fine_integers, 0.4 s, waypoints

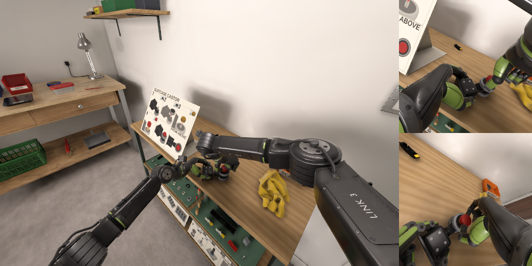R 585 -129 50, 0 1 -100, 41 -91 -1, 14, tips 18 27 106, 18 66 108, 6 45 63, -11 43 56, -22 42 51. L 595 -56 29, -7 -83 -56, -99 11 -3, 45, tips 20 -17 124, 25 -78 125, 8 -77 125, -10 -43 56, -22 -41 51. Base. Camera 109 -2 577, 83 -2 -56, -3 -100 0
58508,-12930,4998,-30659,-6571,-9,1353,1798,2704,10642,1779,6644,10766,616,4471,6289,-1052,4326,5573,-2202,4162,5112,59511,-5565,2921,15179,-17263,8431,4493,1972,-1740,12408,2464,-7766,12542,808,-7701,12491,-995,-4276,5559,-2179,-4133,5072,0,0,0

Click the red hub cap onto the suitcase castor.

58531,-12964,3876,-30649,-6563,18,0,1915,4173,9975,2040,5174,10070,616,4473,6280,-1075,4361,5544,-2132,4078,5177,59158,-5488,1376,15284,-17228,8058,3002,2152,-7039,9909,2106,-4840,11653,568,-4927,11529,-1011,-4257,5560,-2140,-4134,5079,18,12,0
